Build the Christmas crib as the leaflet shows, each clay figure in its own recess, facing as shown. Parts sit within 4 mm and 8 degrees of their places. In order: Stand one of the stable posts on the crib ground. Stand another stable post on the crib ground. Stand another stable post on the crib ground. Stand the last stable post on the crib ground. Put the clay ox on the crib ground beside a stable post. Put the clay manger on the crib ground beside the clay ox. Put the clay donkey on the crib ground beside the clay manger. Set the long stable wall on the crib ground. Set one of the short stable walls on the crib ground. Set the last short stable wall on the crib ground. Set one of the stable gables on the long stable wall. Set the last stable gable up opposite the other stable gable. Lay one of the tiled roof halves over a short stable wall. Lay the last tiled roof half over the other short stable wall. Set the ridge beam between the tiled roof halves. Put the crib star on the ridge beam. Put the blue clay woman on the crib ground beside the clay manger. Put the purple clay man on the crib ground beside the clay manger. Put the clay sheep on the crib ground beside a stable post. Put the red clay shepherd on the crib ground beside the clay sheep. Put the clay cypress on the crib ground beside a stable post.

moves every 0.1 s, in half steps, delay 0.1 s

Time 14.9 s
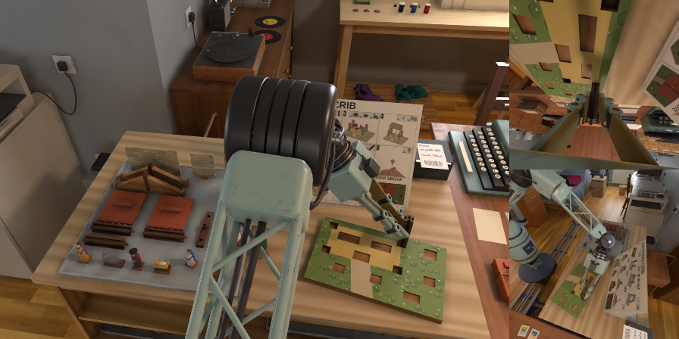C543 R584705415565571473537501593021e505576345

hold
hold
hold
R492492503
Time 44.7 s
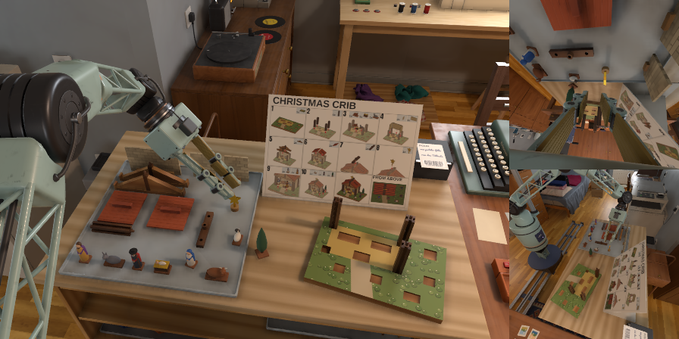C543 R476694444565571474536501593033e421581360

R476482505501500504500
R458480503503500515500
R450484499505498524500
R447492491506498533500
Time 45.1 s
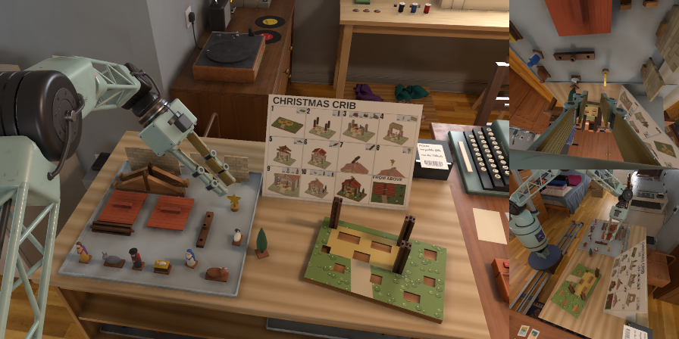C543 R469691444561575475536502593033e419576358

R448498485508498539500
R452504480509498540500
R453508479509498540500
R452510477508498543500
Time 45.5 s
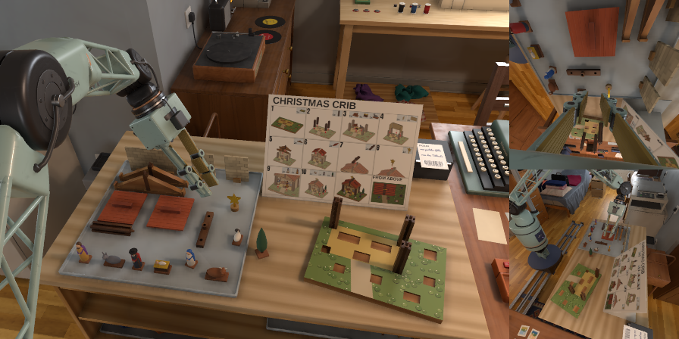C543 R459691441542588480532505594033e423565350

R452510477508498543500
R452510480510498542500
R450512481510498542500
R452510480510498542500
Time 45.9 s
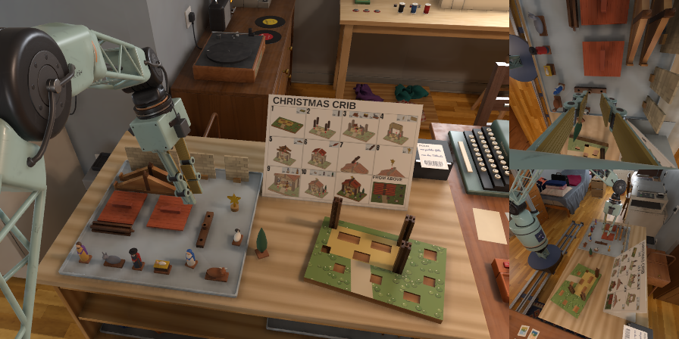C543 R449693437518597487528508596033e429556342

R452510480511498544500
R450508481511498544500
R451508483510498542500
R450508484510498542500
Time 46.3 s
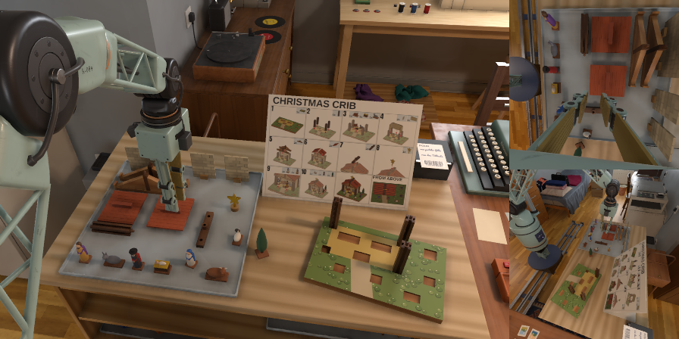C543 R440695433495600493525508597033e434551338

R451510486510496542500
R451510486512496541500
R451510486512498541500
R451510486513498542500
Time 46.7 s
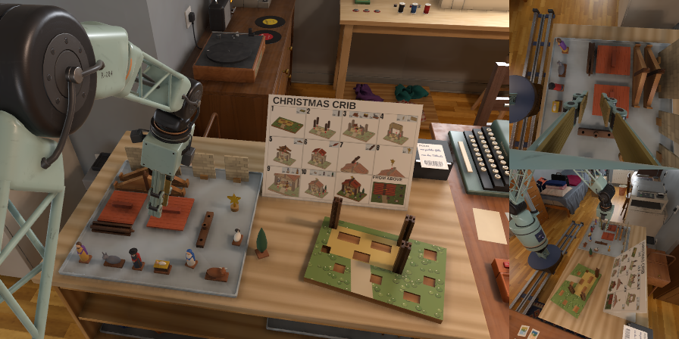C543 R430697430469595500520507598033e440549335

R451512490513498542500
R451514490512498541500
R450518491513498540500
R449526494513498535500
